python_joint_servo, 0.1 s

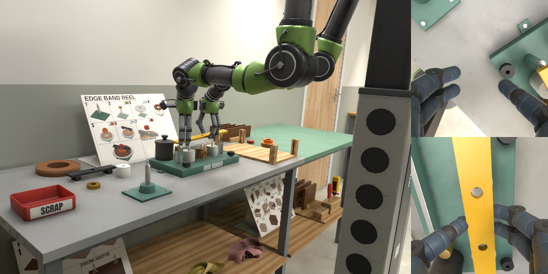R joints -24 10 76 -20 -50 -149, 554 -46 129, 0 -1 -100, -100 0 0, 23, tips 0 -20 143, 12 21 146, -12 21 146. L joints 1 -7 99 28 -62 133, 470 179 149, 0 0 -100, 77 -64 0, 44, tips 0 31 145, 12 -30 147, -12 -30 146. Torso joints 837. Base. Camera -314 972 380, 64 -74 -19, -75 -66 5
right.servo_j([-0.412, 0.170, 1.328, -0.347, -0.875, -2.594])
right.gripper.move(0.023)
right.move_thumb(0.000, -0.020, 0.143)
right.move_index(0.012, 0.021, 0.146)
right.move_middle(-0.012, 0.021, 0.146)
left.servo_j([0.010, -0.127, 1.722, 0.495, -1.078, 2.314])
left.gripper.move(0.044)
left.move_thumb(0.000, 0.031, 0.145)
left.move_index(0.012, -0.030, 0.147)
left.move_middle(-0.012, -0.030, 0.146)
torso.move(0.837)
base.move(0.000, 0.000, 0.000)

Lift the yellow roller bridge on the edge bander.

right.servo_j([-0.412, 0.168, 1.344, -0.341, -0.889, -2.601])
right.gripper.move(0.008)
right.move_thumb(0.000, 0.009, 0.128)
right.move_index(0.012, -0.004, 0.136)
right.move_middle(-0.012, -0.005, 0.135)
left.gripper.move(0.043)
left.move_index(0.012, -0.029, 0.147)
